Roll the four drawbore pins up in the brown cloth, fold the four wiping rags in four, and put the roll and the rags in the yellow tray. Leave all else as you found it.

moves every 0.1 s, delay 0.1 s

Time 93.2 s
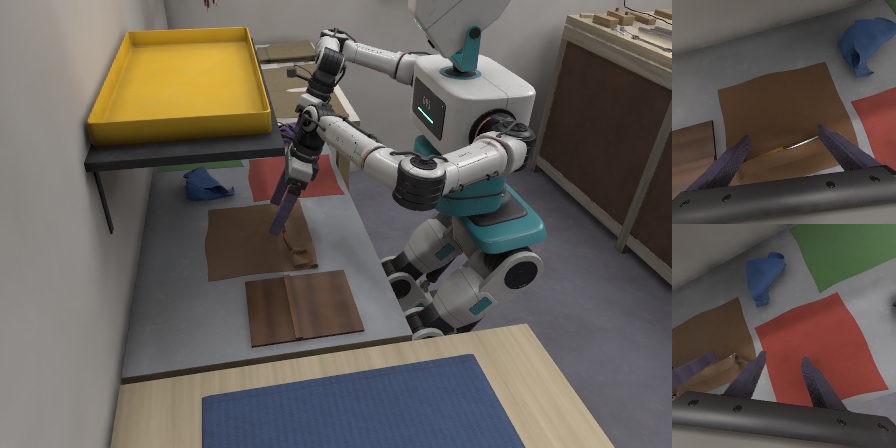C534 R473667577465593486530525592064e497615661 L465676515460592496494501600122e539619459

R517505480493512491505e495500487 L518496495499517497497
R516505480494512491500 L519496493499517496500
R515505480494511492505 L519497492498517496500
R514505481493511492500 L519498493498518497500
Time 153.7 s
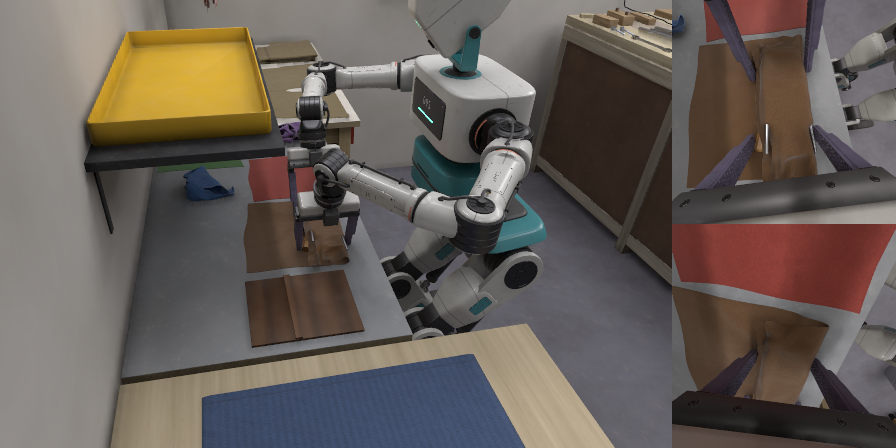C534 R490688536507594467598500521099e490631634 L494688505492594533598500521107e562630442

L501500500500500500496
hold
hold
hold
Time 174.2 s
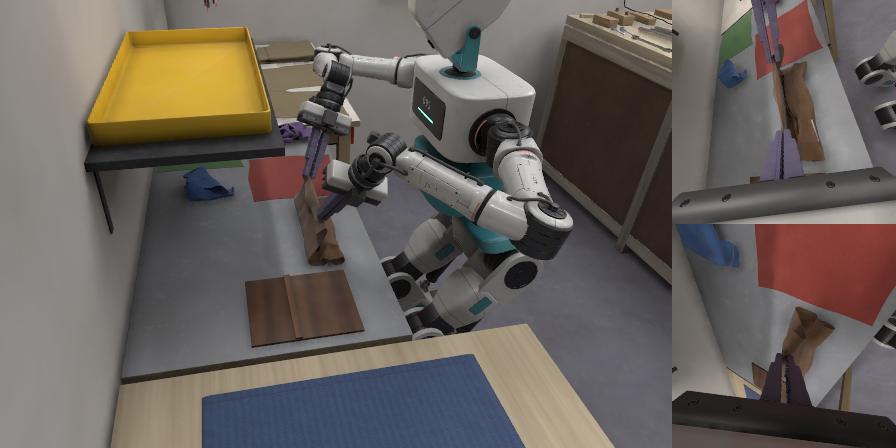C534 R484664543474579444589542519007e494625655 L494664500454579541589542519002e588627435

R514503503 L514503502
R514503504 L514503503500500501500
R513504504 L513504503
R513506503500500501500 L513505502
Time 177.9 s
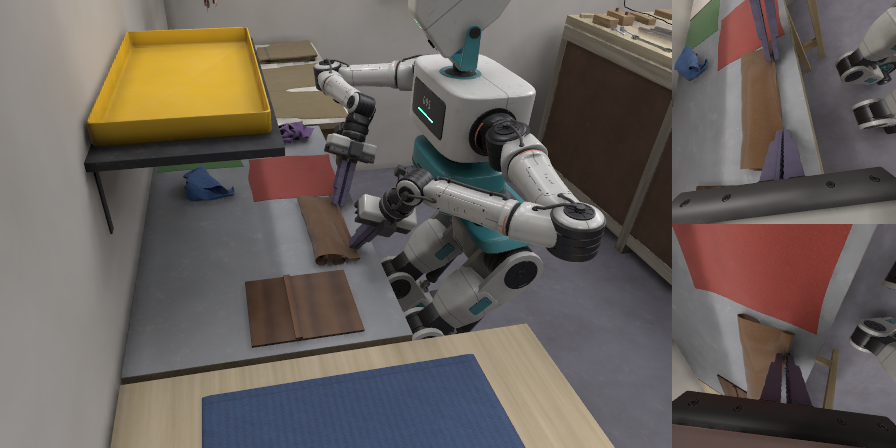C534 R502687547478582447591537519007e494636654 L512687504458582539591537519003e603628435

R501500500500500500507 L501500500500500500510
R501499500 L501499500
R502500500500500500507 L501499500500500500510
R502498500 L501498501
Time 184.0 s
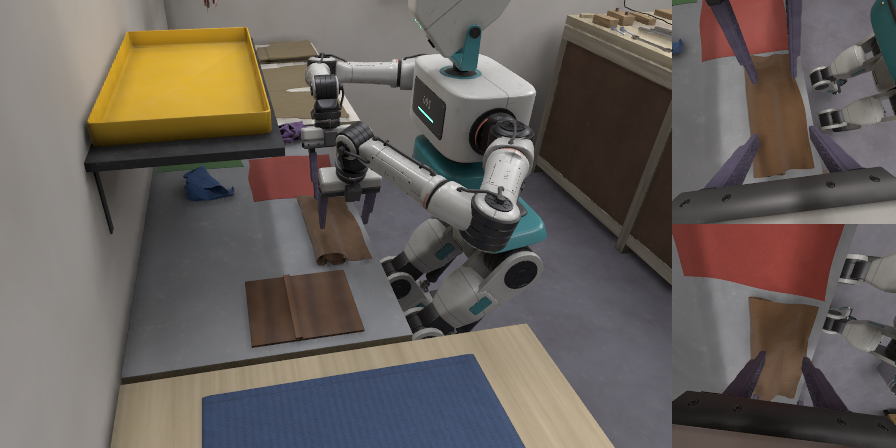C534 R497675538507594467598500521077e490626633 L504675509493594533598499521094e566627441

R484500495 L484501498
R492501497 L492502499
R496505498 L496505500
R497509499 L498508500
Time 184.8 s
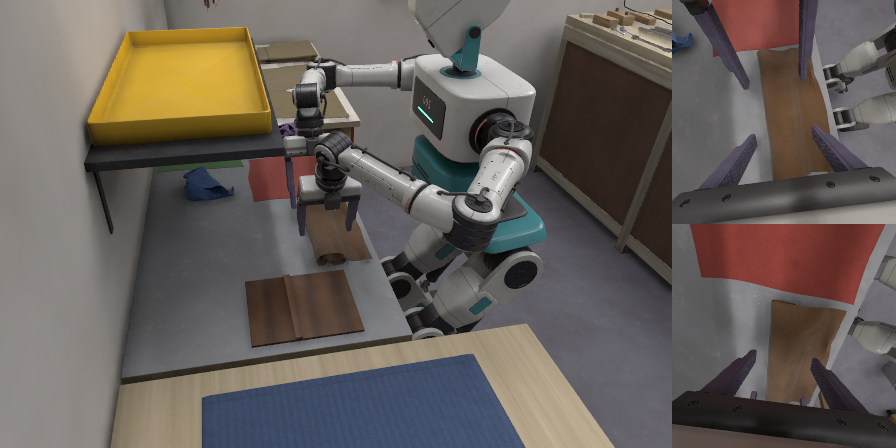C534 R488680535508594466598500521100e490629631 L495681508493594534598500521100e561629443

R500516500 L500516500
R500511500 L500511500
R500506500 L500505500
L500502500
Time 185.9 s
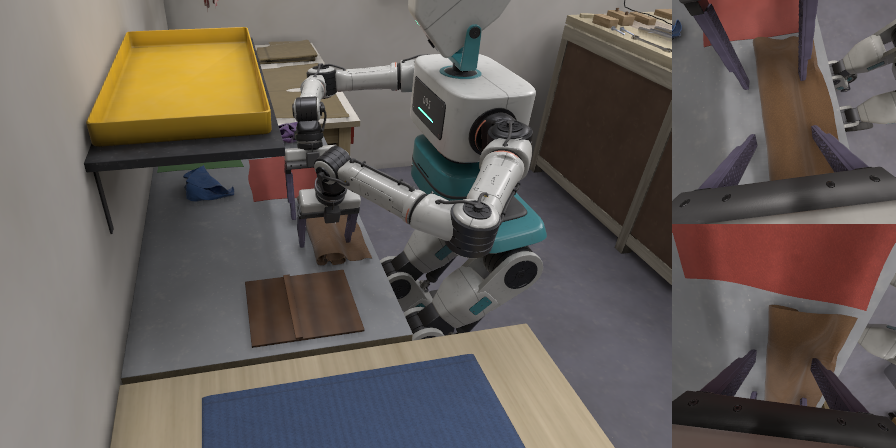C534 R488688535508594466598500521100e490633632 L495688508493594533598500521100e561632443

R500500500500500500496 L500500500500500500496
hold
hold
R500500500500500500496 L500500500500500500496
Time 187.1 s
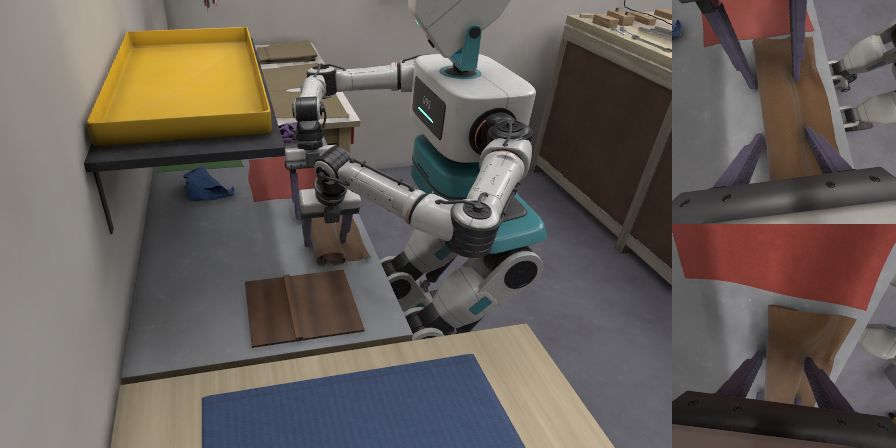C534 R488688535508594466598500521076e490633632 L495688508493594533598500521076e561632443

hold
R500500500500500500496 L500500500500500500496
hold
R500500500500500500496 L500500500500500500496
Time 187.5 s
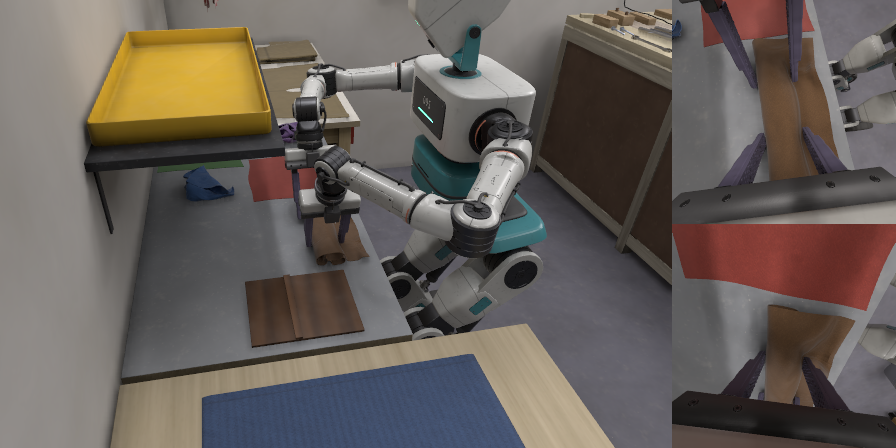C534 R488688535508594466598500521068e490633632 L495688508493594533598500521069e561632443

hold
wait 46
R500500500500500500496 L500500500500500500496
hold
hold
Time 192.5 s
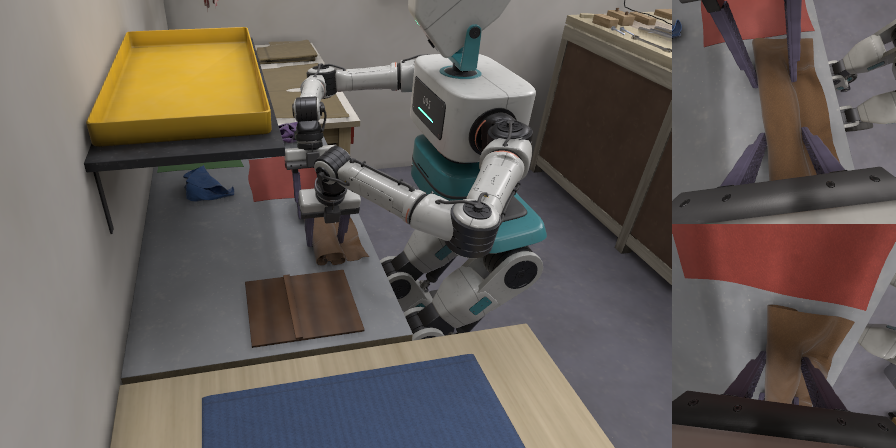C534 R488688535508594466598500521064e490633632 L495688508493594533598500521065e561632443

hold
R500500500500500500497
L500500500500500500497
hold
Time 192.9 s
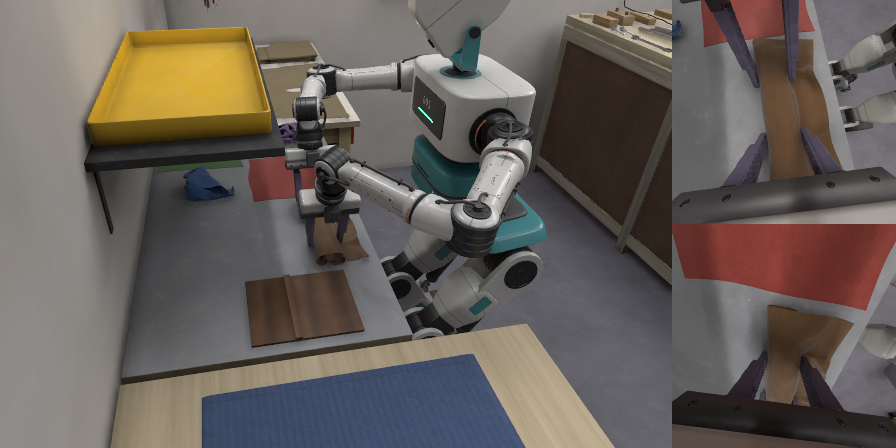C534 R488688535508594466598500521058e490633632 L495688508493594533598500521061e561632443

hold
R500500500500500501496 L500499500500500500496
hold
R499500500500501500497 L500500500500500500497
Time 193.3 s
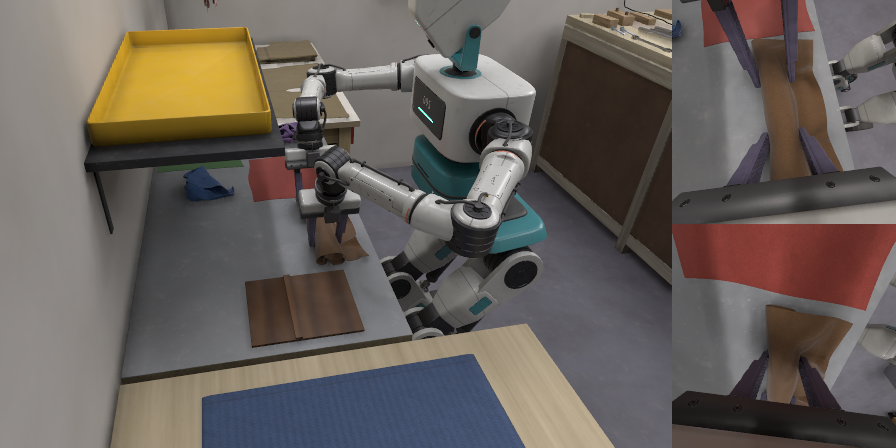C534 R488688535508594466598500521055e490633632 L495688508493594533598500521054e561632443

hold
hold
R500500500500500500496 L500500500500500499496
hold
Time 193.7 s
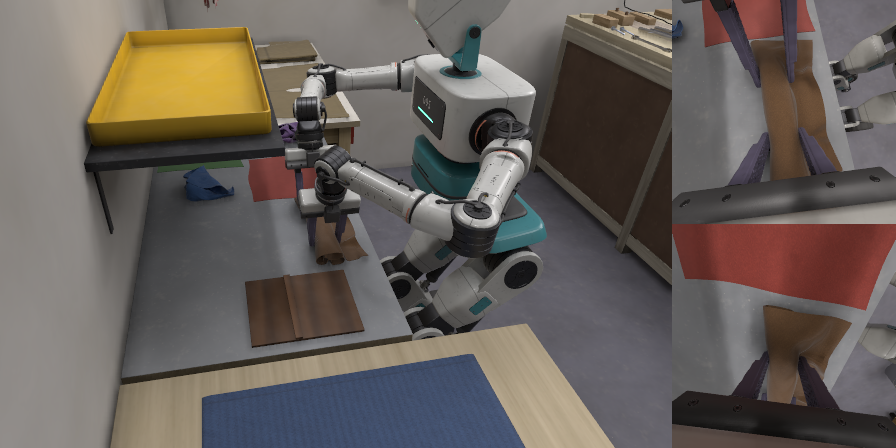C534 R488688535507594466598500521052e490633632 L495688508492594533598501521052e561632443

R499500500500500500496 L501501501500500500506
hold
R499501500 L501501500
hold
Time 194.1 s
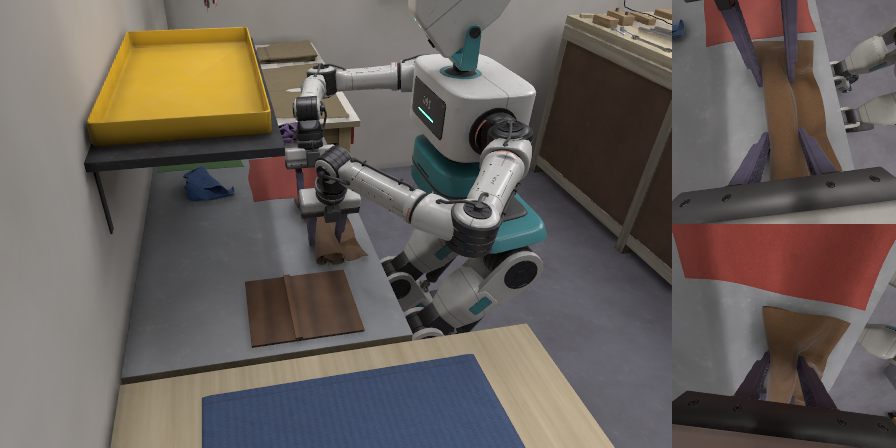C534 R488688535508594466598500521048e490633632 L494688508492594533598501522052e561632443

R499501500500501500496
hold
R499501500501500501506
L500501500
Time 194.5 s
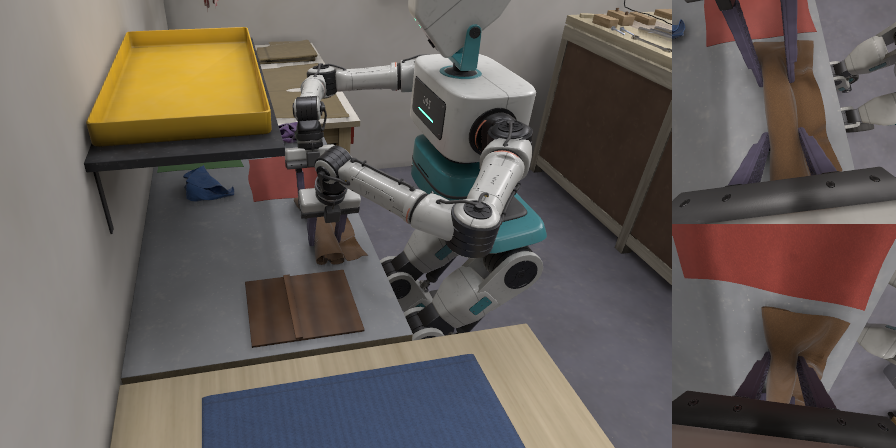C534 R489688535508594466598500521047e490633632 L494688508492594533598501522052e561632443

R499501500500501500506
hold
hold
R498498500 L501498500
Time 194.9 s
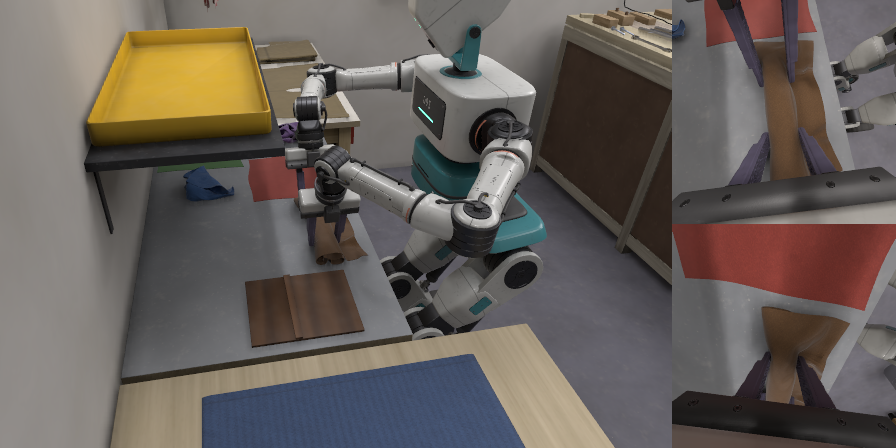C534 R489688535507594467598500521046e490633632 L494688508492594533598501522052e561632443

R498495500 L501494500
R498491500500501500506 L500490500
R498488499500501501506 L499487500e497493501
R498487499500500501506 L498486500500501500506e497492501
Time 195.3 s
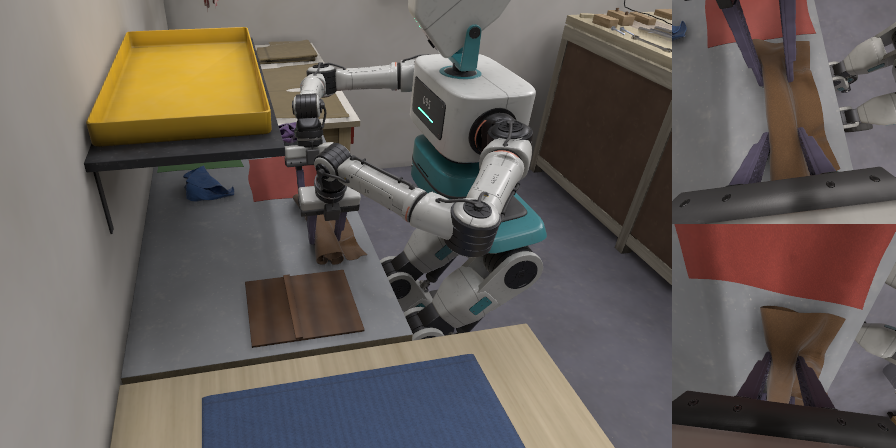C534 R488686535508594467598499521044e490632632 L494686508492594533598500522051e561632443

R498487499500500500506 L497487499500500500506e497492501
R497488499500500500506 L496488499e496495502
R497489499500500500506 L496488499e496497502
R496488499500500500509 L495488499e494495503
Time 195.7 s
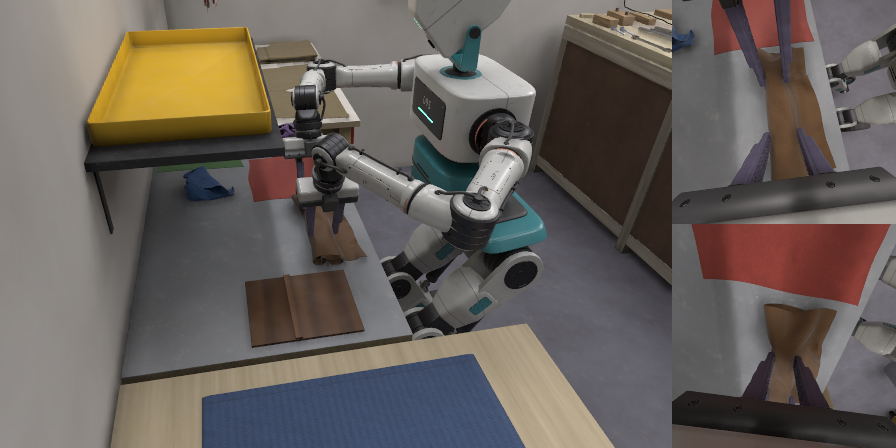C534 R487681535507594467598500520035e490629631 L494681508493594533598500521048e560629444

R495489499 L494490499500500500496
L497494500
R499498500 L499498500500500500496
hold
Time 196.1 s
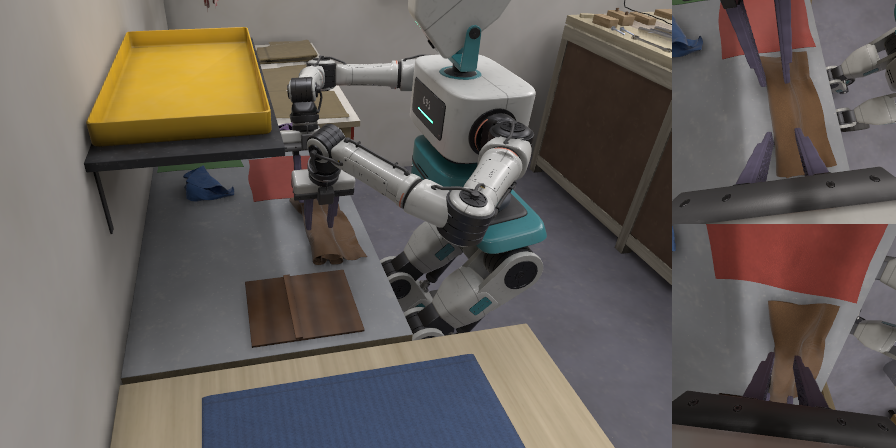C534 R485676534507594467598500521034e490627630 L492676508493594533598500521040e558627444

hold
R501500500502500500509 L501500500498500500507
R501501501505500501525 L501501500495500499521
R501502501507500502500 L502502500493500498500
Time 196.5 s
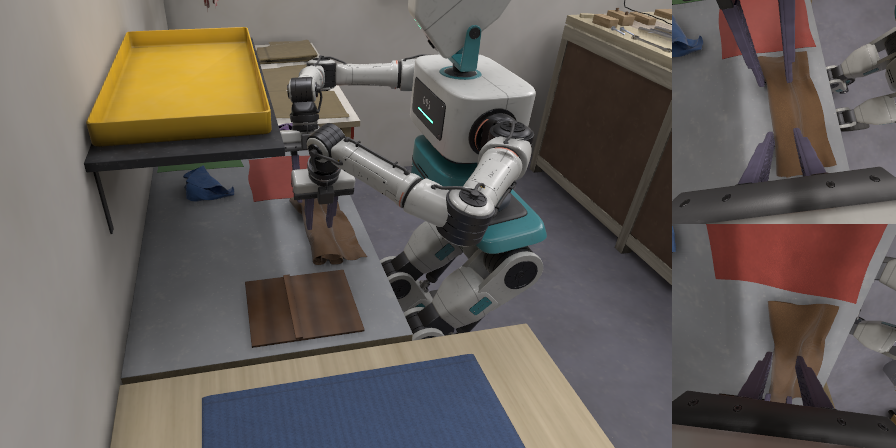C534 R485676534507594467598500521043e490626629 L491676507493594533598500521036e557627445

R501503501509500502515 L503503500491500498536
R502505502510499502500 L502504499490500498500
R501505502509499502507 L502505499490500498523
R500506502507500502500 L501506499492500499500
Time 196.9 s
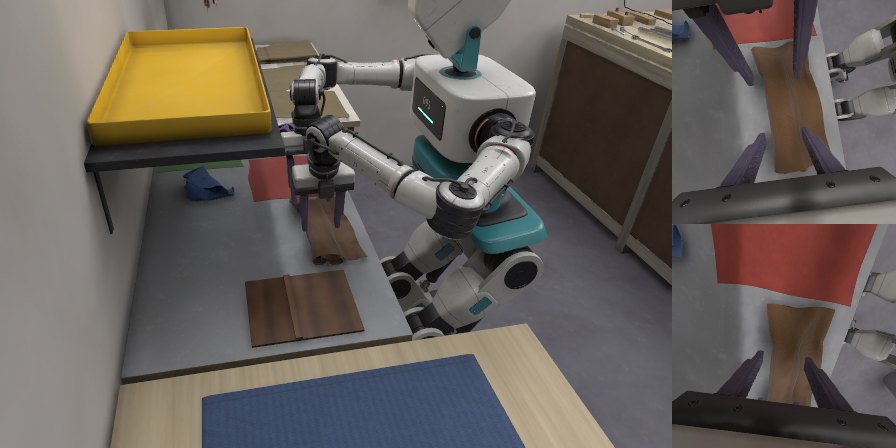C534 R486677535504598480598500521075e490623622 L492677507496598520598500521072e553625447

R500507501505500501500 L501507500495500499500
R500510500 L501510499
R500514500501500500500 L500514499
R501518500 L500518500
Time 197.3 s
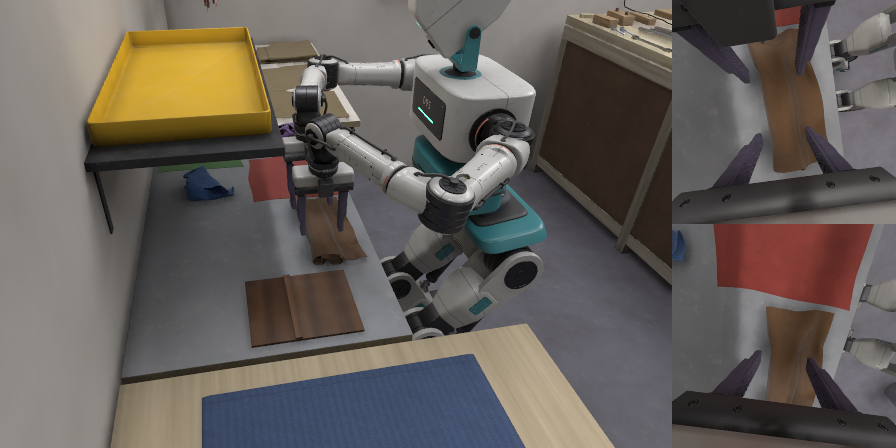C534 R486680535503599488598500521082e491622618 L493680507497599512598500521078e550625449

R501519500 L500519501
R500516500 L500516500
R499511501 L500511500
R499505500 L500506500
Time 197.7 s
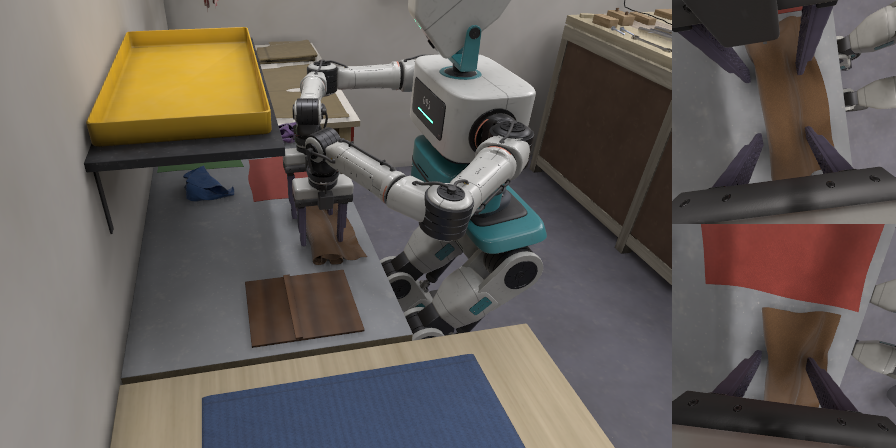C534 R486688535503599488598500522082e491626618 L493688507498599512598500521078e550628449

L500502500
R500501500
hold
R500501500500500500493 L500501500500500500493
R501501500 L501501500
R503501500
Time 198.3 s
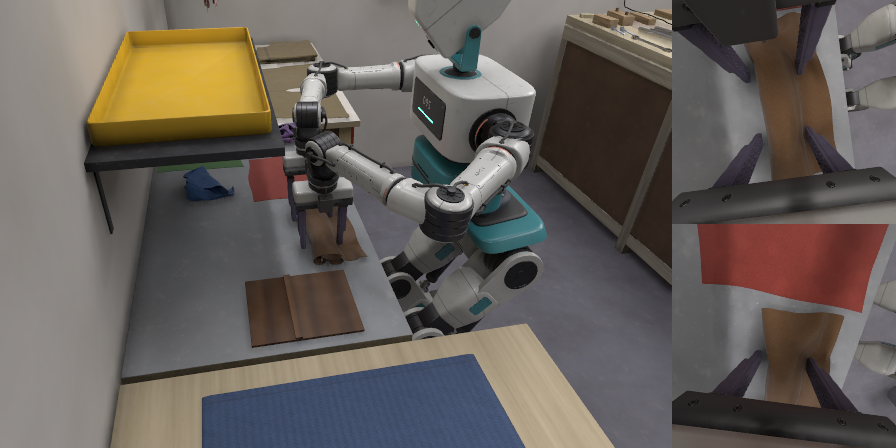C534 R486689535503599488598500521082e491627618 L493689507498599512598500521078e550629449

R503500501 L501501500500500500493
R502500501 L502501500
R501501500500500500493 L502501500500500501493
R502501500
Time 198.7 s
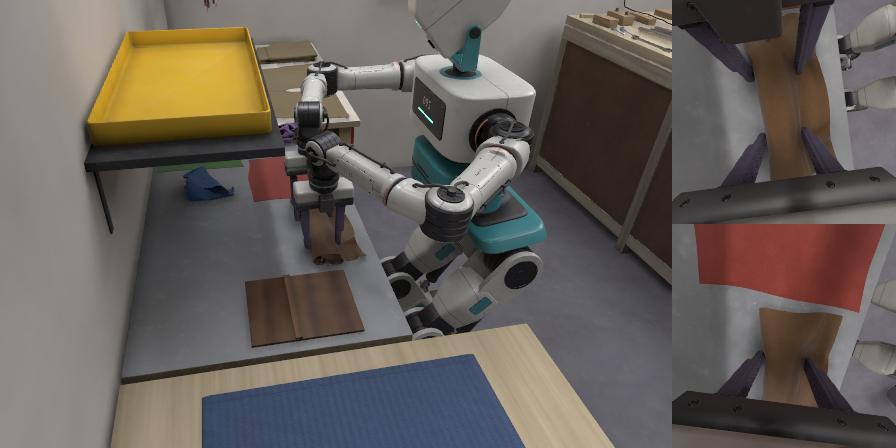C534 R487689536503599488598500521075e490627619 L493689507498599512598499521064e551629449

R501501500500500500493 L500501500500500500493
hold
R499500500500500501493
L500501500500500500493
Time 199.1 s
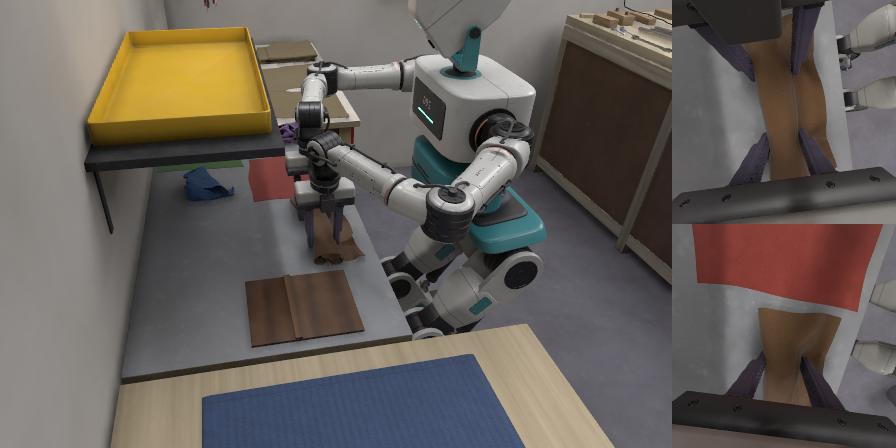C534 R488689536503599488598499521061e490627619 L494689507498599512598500521052e551629449

R500501500500500500493
hold
R499501499500500500493
L501501500500501500493
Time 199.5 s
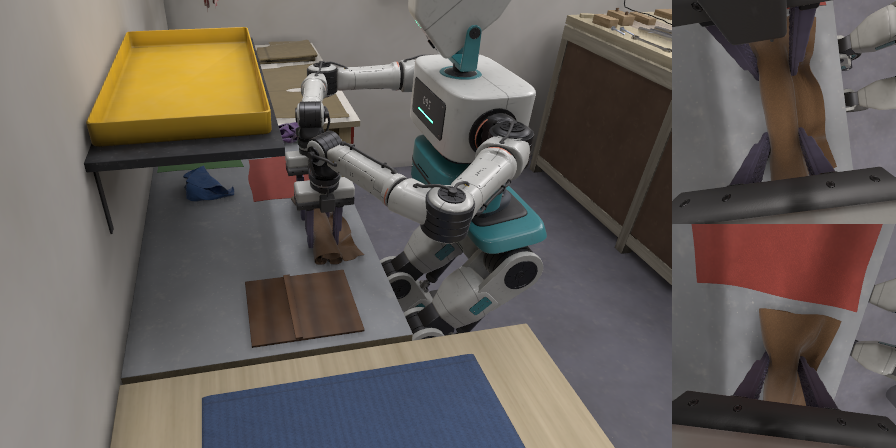C534 R488689536503599488598499522049e490627619 L494689507498599512598500522050e551629449

R499500499500501501493 L501501500500501500504
L501501501500501500504
hold
hold
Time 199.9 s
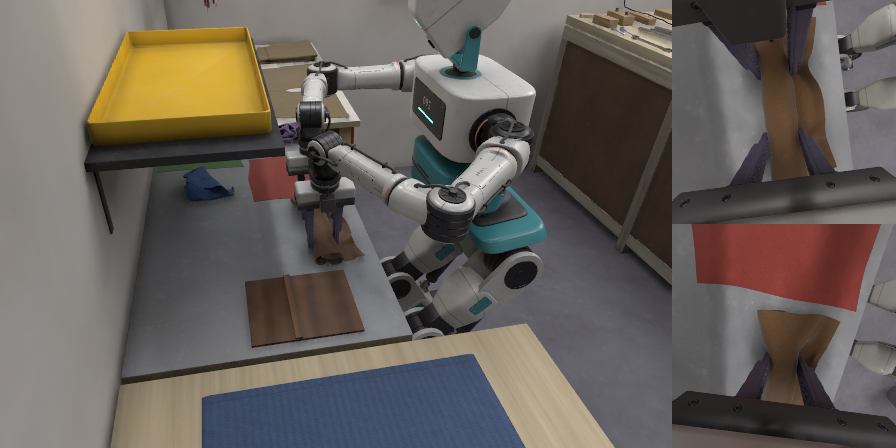C534 R488689536503599489598499521045e491627618 L494689507497599512598500522050e551629449

R498501499499500500493 L501501501500501500504
R499501500499500501493 L500501500500500500493
hold
R500501500500500500493
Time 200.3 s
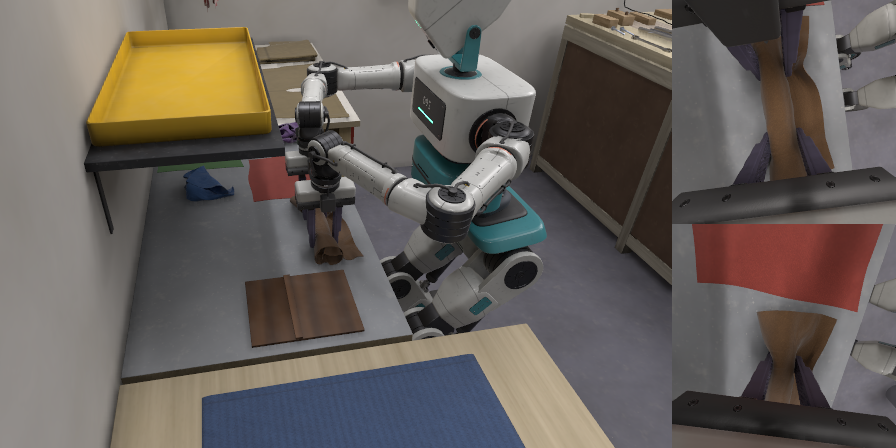C534 R488689536503599488598500522037e490627619 L494689507498599512598500521045e551629449

L500501500500500500504
R500501500500501500493 L500501500500500500504
hold
L500501500500500501504
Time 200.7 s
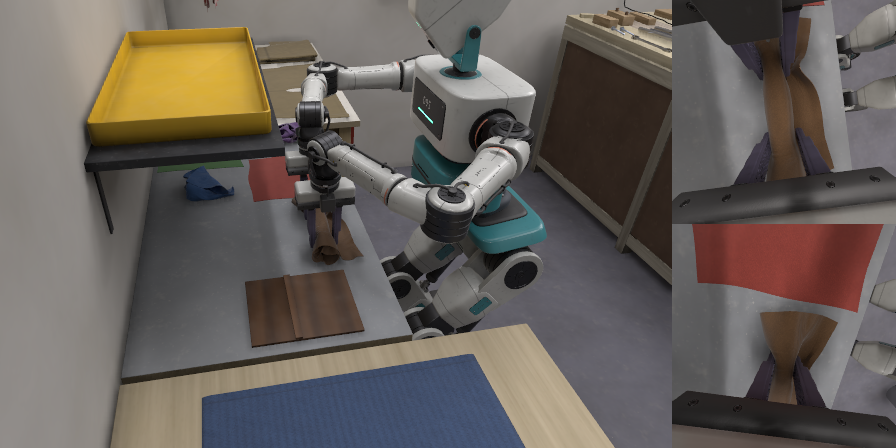C534 R488689536503599488598500521030e490627619 L494689507498599512598500521042e551629449

L500501500500500500504
R499501500500500500493 L500501500500500500504
R499501499500500500504 L500501500500500500504
L500501500500500500504
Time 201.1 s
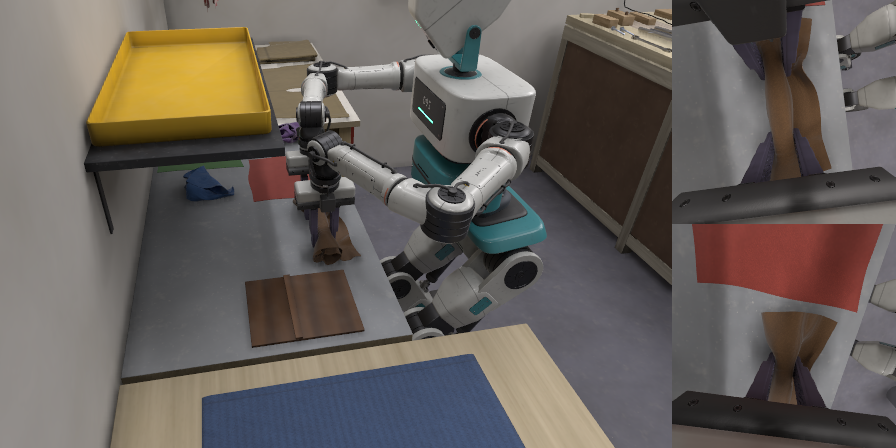C534 R488689536503599488598500522030e490627619 L494689507498599512598500522032e551629449

L500501500500501500504
hold
hold
L501501500500500500500
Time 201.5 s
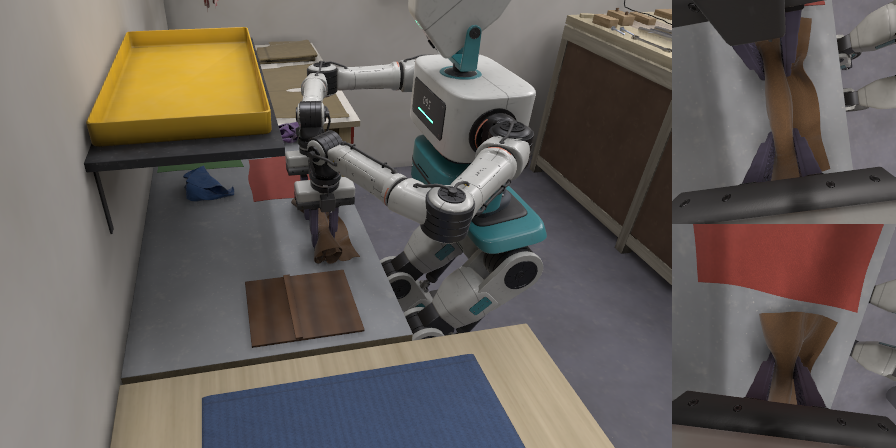C534 R488689536503599488597500522030e490627619 L494689507497599512598500521030e551629449

R499501500500501500500
hold
hold
hold
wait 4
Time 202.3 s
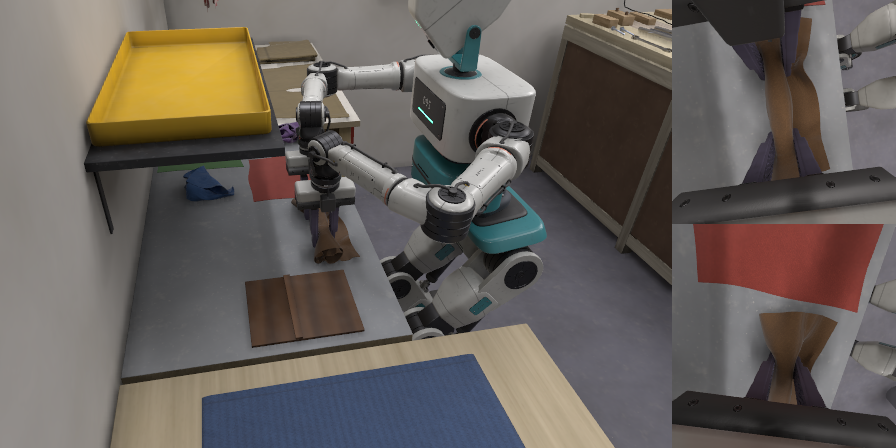C534 R488689536503599488597500522030e490627619 L494689507497599512598500522030e551629449

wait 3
R499500500 L501499500
R499498500 L500498500
R499495499 L500495500
R498493499 L499493500
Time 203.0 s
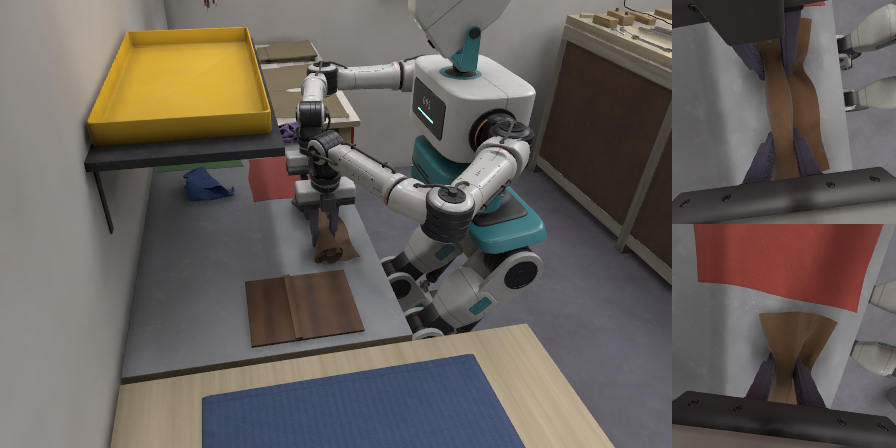C534 R488689536503599488597500522030e490627619 L494689507497599512598500522029e551629449

R497491499 L499491500500500500504
R497491499 L498491500e499492500
R497490499499501502500 L498491500500501502500
R496490499499501504500 L497491500500501503500
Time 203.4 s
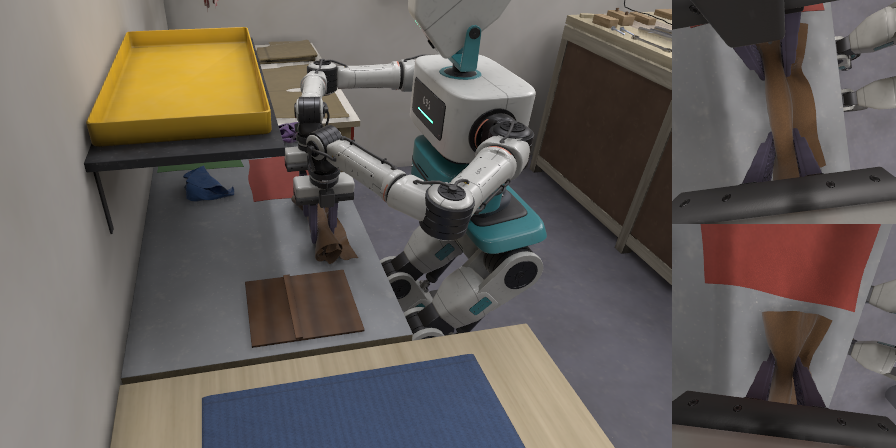C534 R487686536503599488597500522030e491625618 L493685507497599512598500522029e550627449

R494489499499501505500 L495490499499500505500
R492489498499501506500 L494489499499500506500
R492489498498501507500 L493489499499500507500
R491488498498501507500 L492489498498501507500
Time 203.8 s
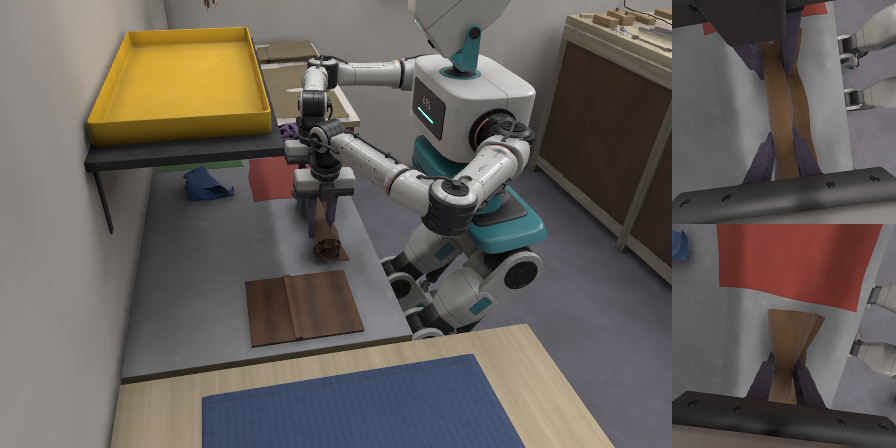C534 R485682535496599487597507522030e491622619 L491681507491599510597507522029e551625448

R490487498498501507500 L491488498498501507500
R490488498498501506500 L491488498499500507500
R491490498498501505500 L493490499499500505500
R493492499499501504500 L495493499499500504500
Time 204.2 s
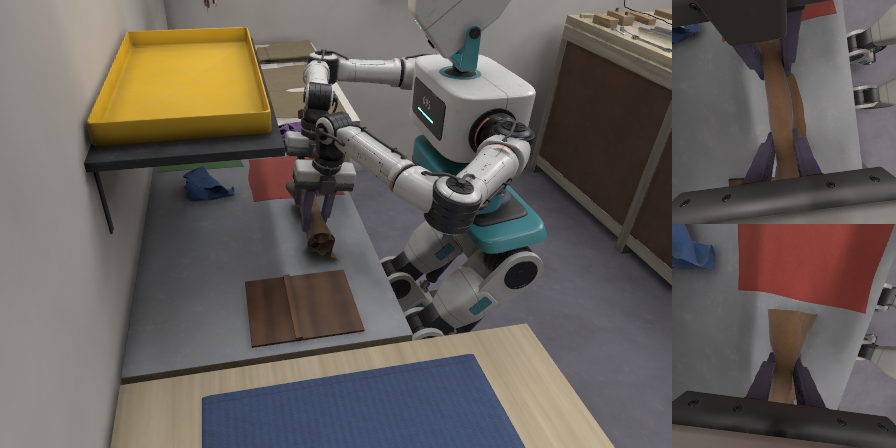C534 R482677534487598485596516522030e491619619 L488677506482598508596516521029e553623448

L497496500
hold
hold
hold
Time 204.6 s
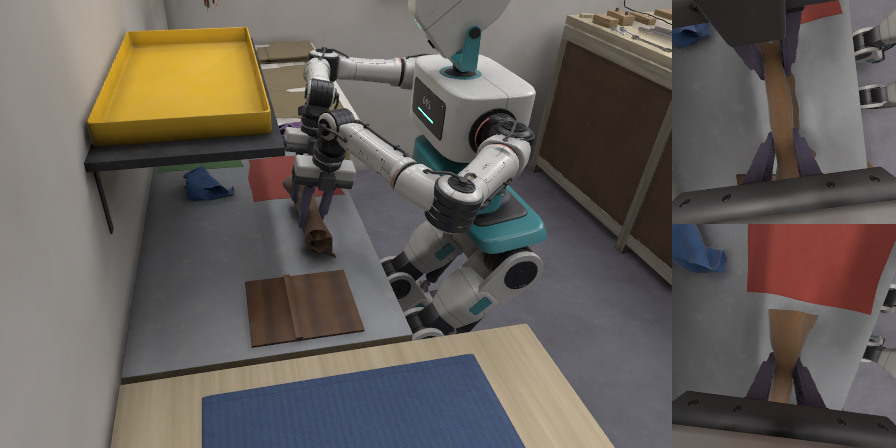C534 R480675534483597484595521522030e491617620 L486675505477597507595521521029e553623448

hold
hold
hold
hold
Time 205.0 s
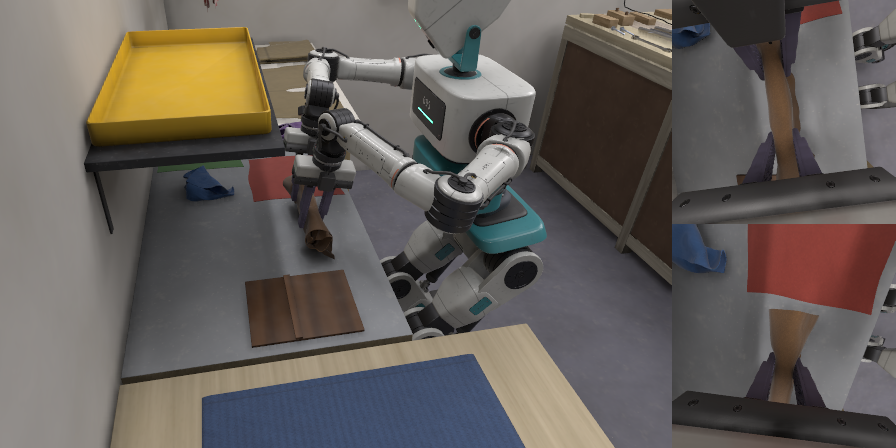C534 R480675534483597484595521522030e491617620 L486675506477597507595521521029e553623448

hold
hold
R502501500 L502502500
R504504501 L505505501
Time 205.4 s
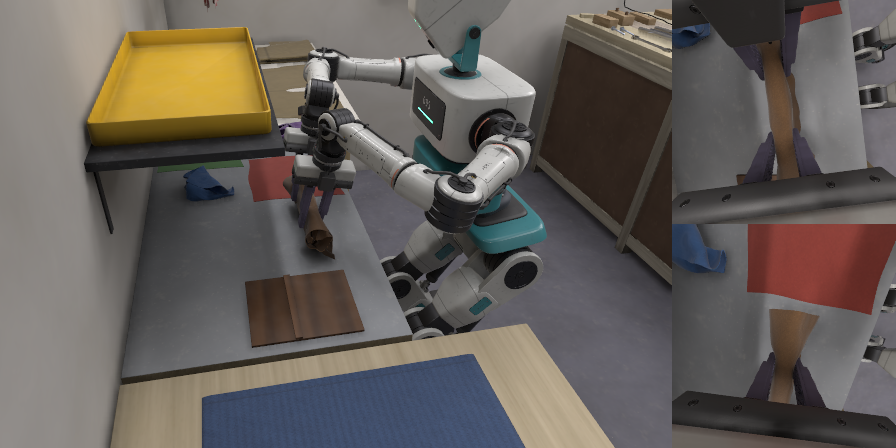C534 R480675534483597484595521522030e491617620 L486675506477597507595521521029e553623448

R506507501 L507507502
R508508502 L509509502
R510508502500501498500 L510509502500501498500
R511508502500501497500 L511509502501500497500
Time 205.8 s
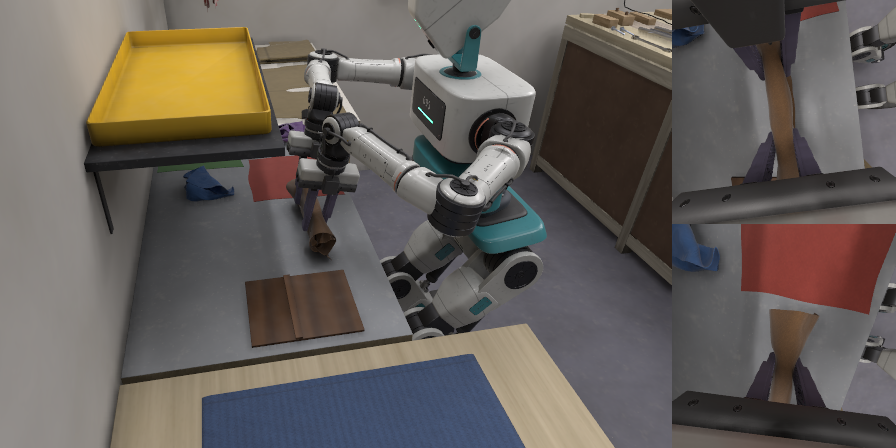C534 R482678535482597484595521521030e491619620 L488678506477597507595521521029e554624447

R511508503501501495500 L512508503501500495500
R513508503501500493500 L514508503501500494500
R513508503501500493500 L514508503501500493500
R512507503501501493500 L513507503502500493500
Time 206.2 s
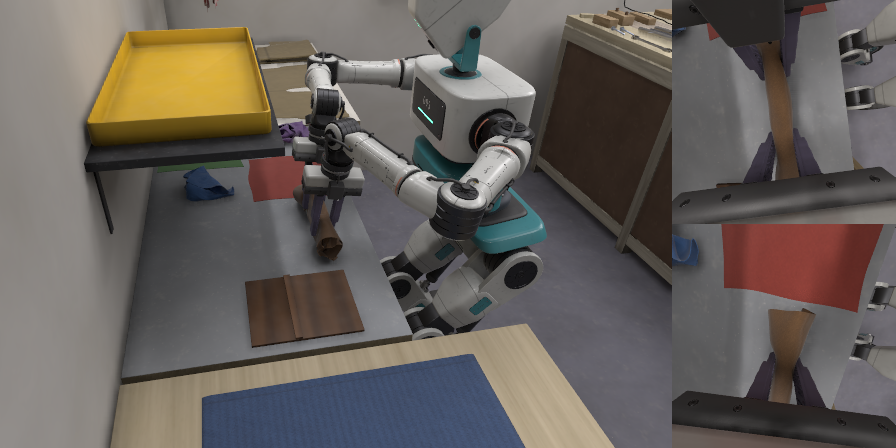C534 R487681535488598485596515522030e490621620 L493681507483598508597515521029e555625446

R511505503502501493500 L512506503502501493500
R510505502502501492500 L511506502502500492500
R510505502502501492500 L510506502502500492500
R509505502502501492500 L510505502502500492500
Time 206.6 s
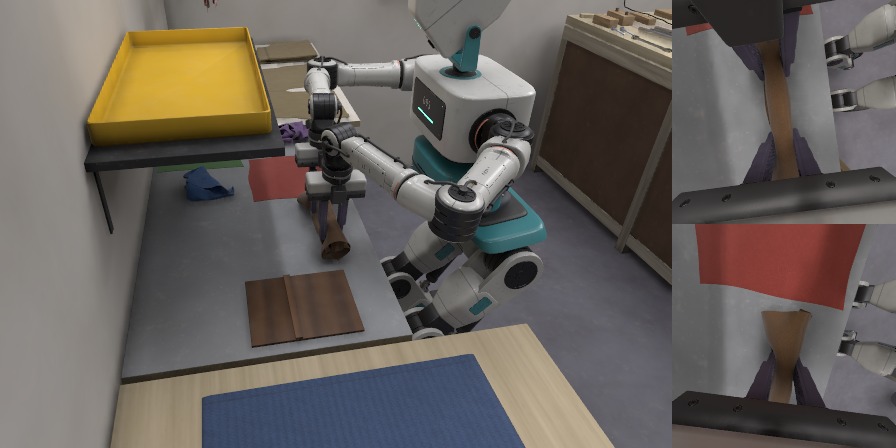C534 R493685537500599488598503522030e490624620 L499685508495599512598503522029e554627447

R509505502502500491504 L509504502501500492504
R510505502502500491500 L509505502501501491500
R509505502502500491500 L509506502502501490500
R508505501502500492500 L508506502502501491500e494500504
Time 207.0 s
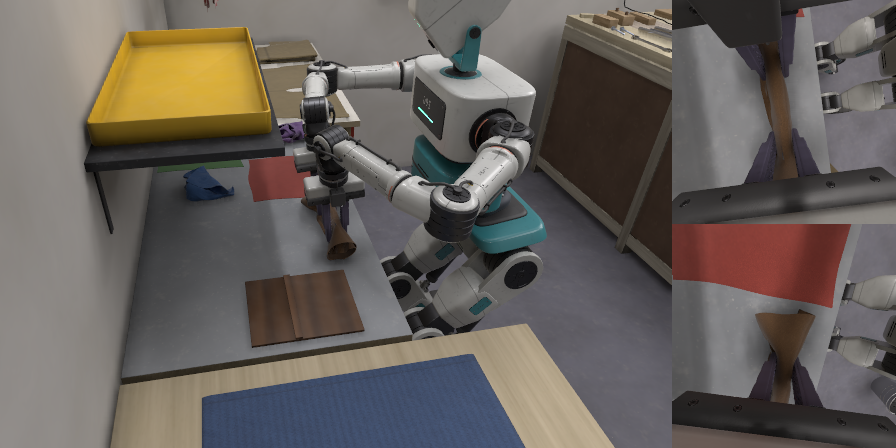C534 R496686538512599490597490521025e490627619 L502686509507599514597490522026e552628448

R506506501501499493504 L507505502501501493500
R504506501501499495500 L505505501501501495500
hold
hold
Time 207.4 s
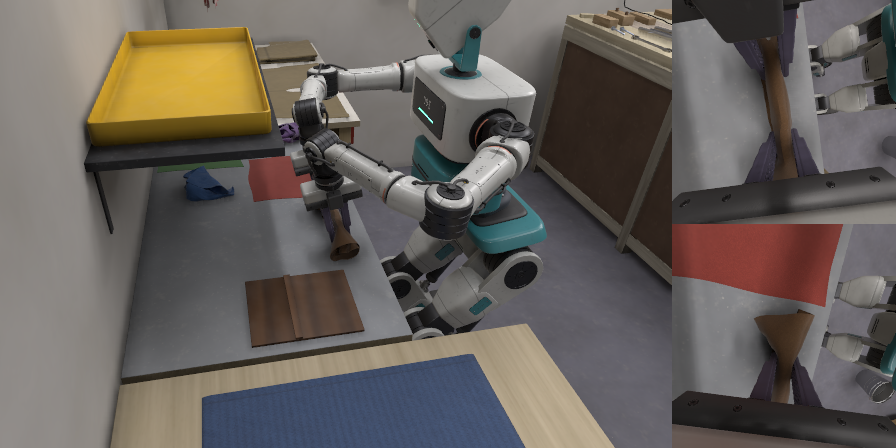C534 R498686538521597492596481521024e491628618 L505687510516597516596481522026e550628449

hold
hold
hold
hold
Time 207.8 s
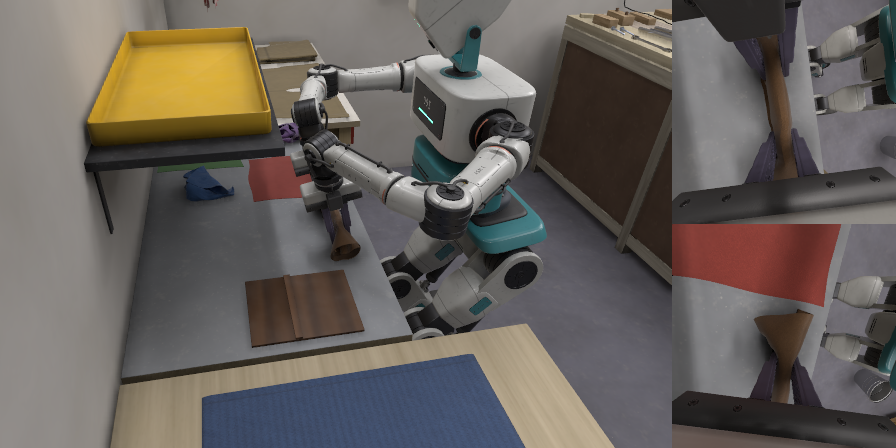C534 R499686538522597492596480521024e491629618 L505687510516597516596480521026e550628449

hold
hold
hold
hold
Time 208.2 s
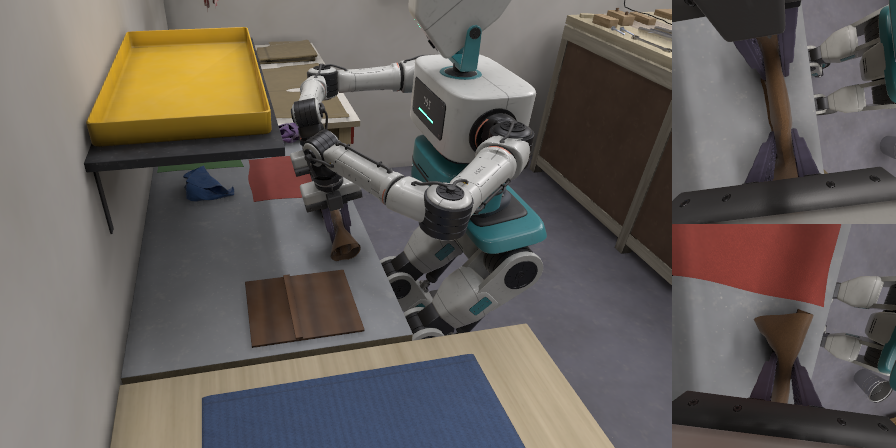C534 R499686538522597492596480521024e491629618 L505687510516597516596480521026e550628449

R500505500500500499510 L501502500500501499510
R500503500500500499512 L500501500500501499511
R498501500500500500500 L499500500
R496500499500500501522 L497499499500501500521
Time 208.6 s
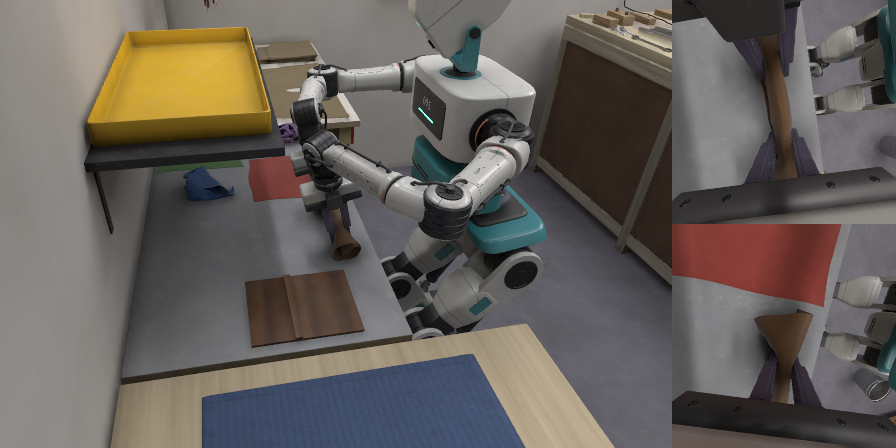C534 R499686538523597492595479521026e491629618 L505687510517597516596480521026e550628450

R495499499 L495499499499500502500
R494499499500500502510 L493498498499500503511
R493499498499500503500 L493498499
R494499498499500502511 L493498498500500502510
